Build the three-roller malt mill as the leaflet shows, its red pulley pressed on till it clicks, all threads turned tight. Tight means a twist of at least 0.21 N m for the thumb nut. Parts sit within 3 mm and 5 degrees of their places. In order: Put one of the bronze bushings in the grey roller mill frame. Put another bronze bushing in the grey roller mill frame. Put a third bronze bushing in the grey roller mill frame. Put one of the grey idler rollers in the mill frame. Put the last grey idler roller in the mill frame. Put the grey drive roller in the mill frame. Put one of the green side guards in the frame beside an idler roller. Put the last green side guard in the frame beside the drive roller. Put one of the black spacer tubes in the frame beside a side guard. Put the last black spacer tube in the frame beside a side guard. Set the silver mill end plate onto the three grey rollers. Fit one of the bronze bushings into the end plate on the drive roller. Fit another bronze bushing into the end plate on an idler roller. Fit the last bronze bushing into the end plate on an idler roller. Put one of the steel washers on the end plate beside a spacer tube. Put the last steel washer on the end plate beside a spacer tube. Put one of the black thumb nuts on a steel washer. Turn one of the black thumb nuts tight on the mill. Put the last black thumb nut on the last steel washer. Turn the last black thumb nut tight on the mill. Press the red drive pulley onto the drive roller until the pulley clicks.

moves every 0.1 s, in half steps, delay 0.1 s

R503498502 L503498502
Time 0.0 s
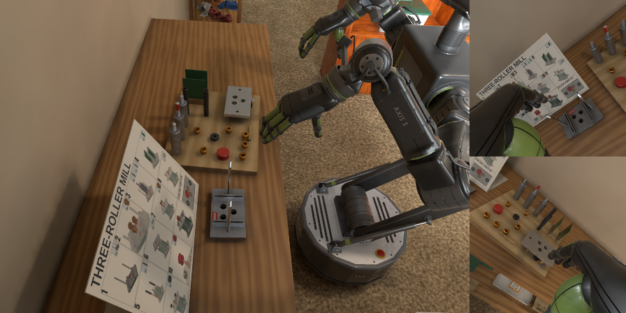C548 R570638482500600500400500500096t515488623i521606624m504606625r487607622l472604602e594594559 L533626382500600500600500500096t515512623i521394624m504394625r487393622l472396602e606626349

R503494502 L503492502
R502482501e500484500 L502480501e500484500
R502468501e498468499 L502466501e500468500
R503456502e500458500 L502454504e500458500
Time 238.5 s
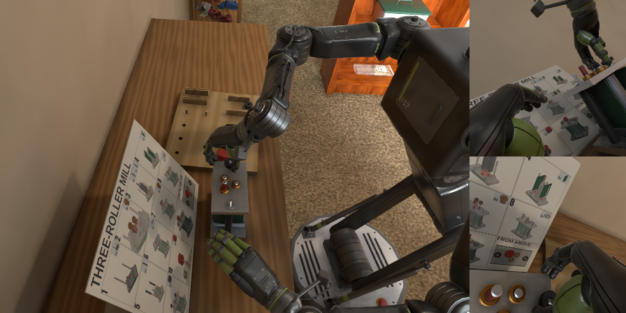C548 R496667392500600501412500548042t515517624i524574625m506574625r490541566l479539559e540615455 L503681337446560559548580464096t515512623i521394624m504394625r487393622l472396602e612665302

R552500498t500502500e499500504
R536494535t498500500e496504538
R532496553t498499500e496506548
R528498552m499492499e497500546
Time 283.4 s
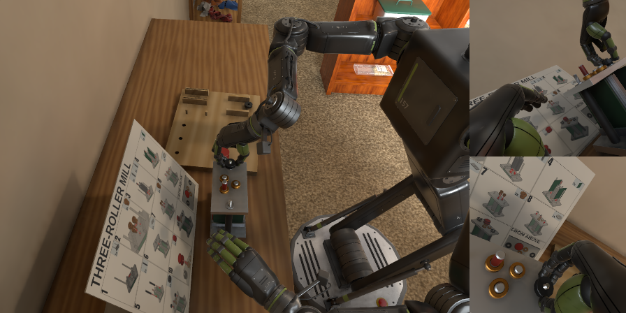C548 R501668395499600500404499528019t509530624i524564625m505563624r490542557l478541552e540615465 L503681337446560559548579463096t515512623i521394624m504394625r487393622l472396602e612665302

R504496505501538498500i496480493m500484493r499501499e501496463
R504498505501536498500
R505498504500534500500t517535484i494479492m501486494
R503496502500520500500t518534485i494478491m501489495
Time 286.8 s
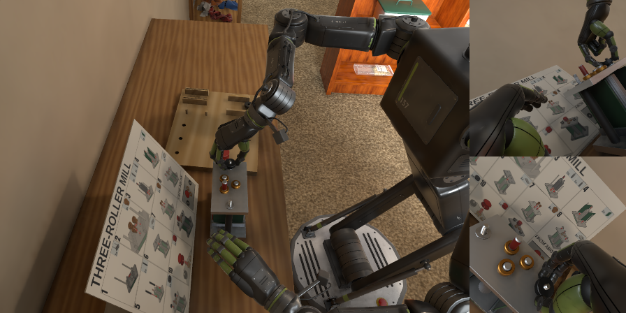C548 R501668394500600501402500479020t514529624i524563625m505564624r490540563l479539557e541614475 L503681337446560559548579463096t515512623i521394624m504394625r487393622l472396602e612665302

R499498504499516502500t505537483l500500498
R501498506500530500500r500500497l500500498
R501498506500536500500l500500498
R499498507500538500500m499482492r500501497l500501498e496494469
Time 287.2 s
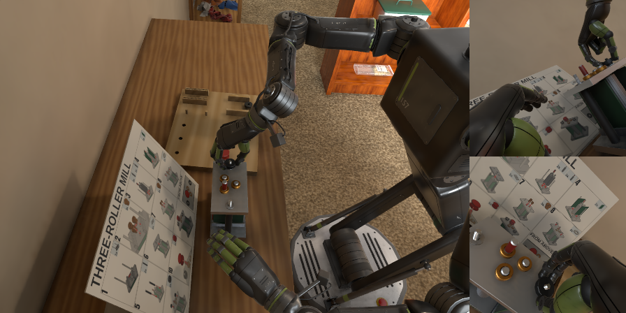C548 R502668394500600500400500494020t511529624i524563625m506565625r490540560l479539554e540615473 L503681337446560559548579463096t515512623i521394624m504394625r487393622l472396602e612665302

R501498508500538500500
R503498510500538500500t512537483m499481491r500501498l500501498
R501498511501538498500
R503498512501538498500t516536484m498479490r500501498l500501499
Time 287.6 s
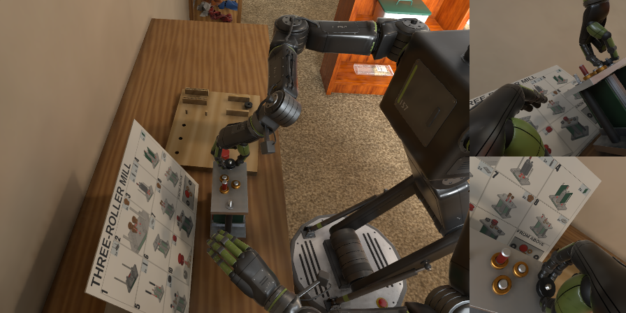C548 R501668394499600500402500520019t506530623i525562625m507567625r490541557l478541552e540615466 L503681337446560559549580464096t515512623i521394624m504394625r487393622l472396602e612666302

R503498512500540500500
R505498509500540500500t517536484m499482492r499501499l500501499
R505498506501538498500t517536483i496481492m500485493r499501499
R505498504501534498500t518536484i495479492m501488495
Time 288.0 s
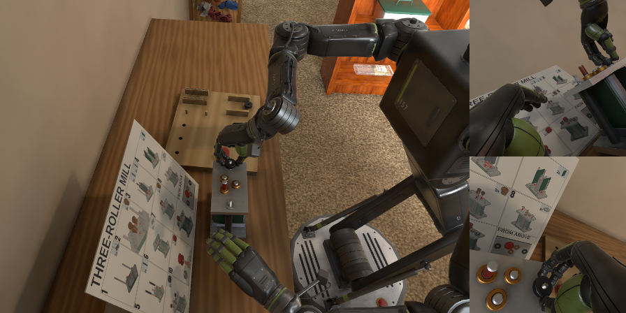C548 R502668396500600500412500547016t509531623i525564625m506559623r490542556l478542551e540616460 L503681338446560559548579463096t515512623i521394624m504394625r487393622l472396602e612666302

R503496500500522500500t516534484m500492496r500501500
R501496498
Rt516532485i496477491m499493497
hold
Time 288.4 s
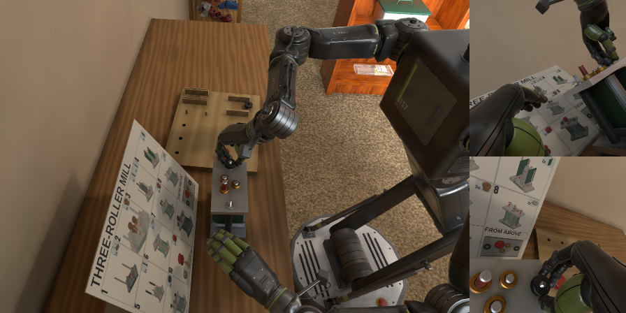C548 R502668396500600501418500557015t509532623i524565626m506558623r490543556l478542551e540617456 L503681338446560559548579463096t515512623i521394624m504394625r487393622l472396602e612666302

Rt513523492i497484495m500495498
Rt504507499i498495499m501500500
Rt500498500i499501500m501503500
Rt500497500i499503500m501505501
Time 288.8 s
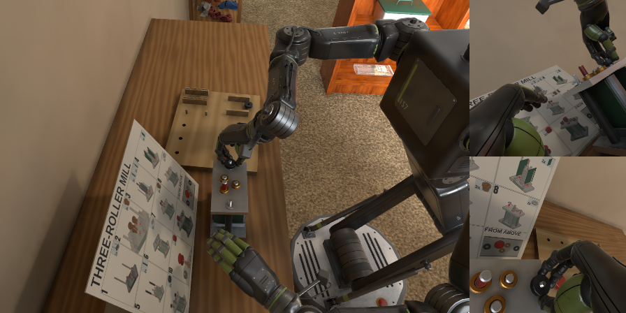C548 R502668396500600501418500557016t509531624i526566626m506558623r490543556l478542551e540617456 L503681337446560559548579463096t515512623i521394624m504394625r487393622l472396602e612666302

Rt501494499i499505499m500506500
Rt504494500i499505499m500509501r500500503l500499501
Rt505495501i499502500m500509502r500499504l501498505
Rt504498501i499499500m500506502r500498507l500498504
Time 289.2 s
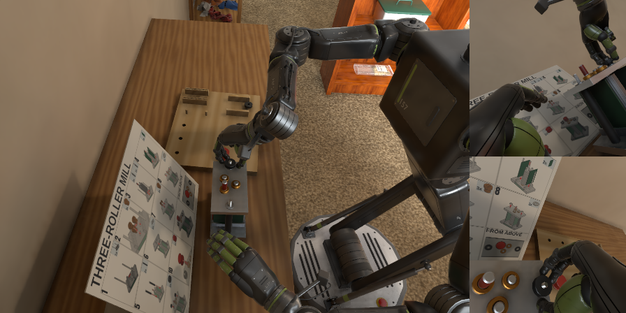C548 R502668395500600501418500558029t511525623i525571625m506567623r490543557l478541551e540617455 L503681337446560559548579464096t515512623i521394624m504394625r487393622l472396602e612666302

Rt503500501m500501501l501499506
R500498500r500500503
R497498498500490500500t501501500r500500502l501500504
R497498498500450500500r500499503l500500502
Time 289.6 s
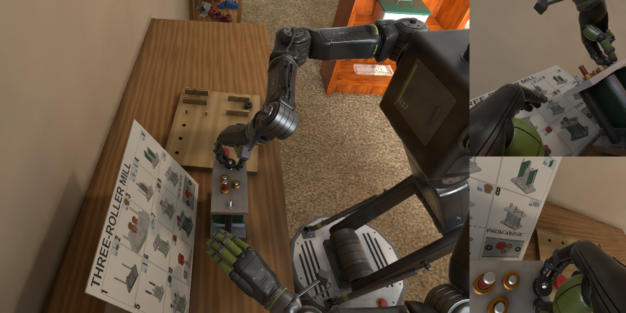C548 R502668395500600501418500557031t515524624i524570625m506570625r490541563l479539558e540617455 L503681337446560559548579463096t515512623i521394624m504394625r487393622l472396602e612666302

R500498500500410500500
R502496504499394502500e502490598
R504496505499402502500
R502496504499442502500
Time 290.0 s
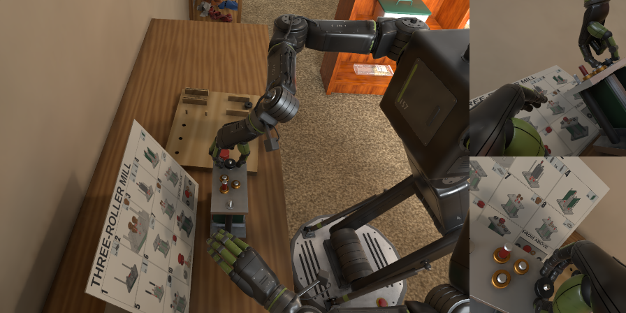C548 R501668395500600501400500496030t515524624i524570625m506570625r490540566l478539559e540615469 L503681338446560559548579463096t515512623i521394624m504394625r487393622l472396602e612666302

hold
R501498498498496499500
Rt500506500i500493500m500494500
Rt500503500i500499500m500499500
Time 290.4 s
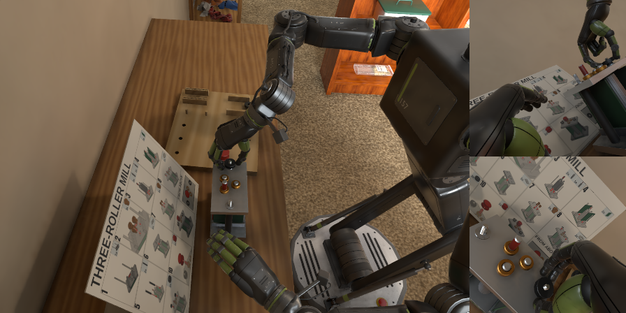C548 R501668394500600501402500479030t515524624i524569625m506569625r490540566l478539559e541615476 L503681337446560559548579464096t515512623i521394624m504394625r487393622l472396602e612666302

Rt501515496i499494498m500494498r500500498l501500499
Rt503527490i498489496m500490495r500500497l501500497
Rt504535485i498484494m500485493
Rt504533486i498485495r500500497
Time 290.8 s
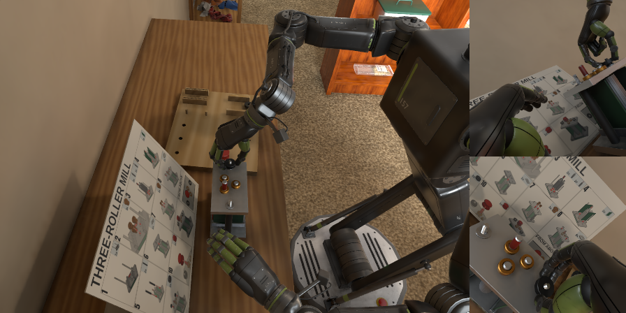C548 R502668395500600500402500479022t515529623i523565624m506566624r490540564l479539557e541615476 L503681337446560559548579463096t515512623i521394624m504394625r487393622l472396602e612666302

R499496502500504500500t504533486i498483495m499485494r500500497l501500498
R500496503500518500500l501500498
R500496503499530502500r500500497l500500498
R499496504500536503500t505533485l500500498
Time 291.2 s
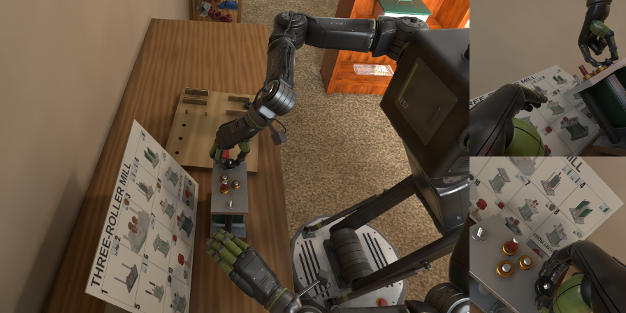C548 R502668394500600500401500487020t513529623i524564625m506565624r490540561l479540555e541616474 L503681337446560559548579463096t515512623i521394624m504394625r487393622l472396602e612666302

R501496506502538501500
R499498507500538500500t509534485m500484493r500501498l500501498e497498468
R500498510500538500500
R501498511500538500500t513534486i497486495m499483493r500501498
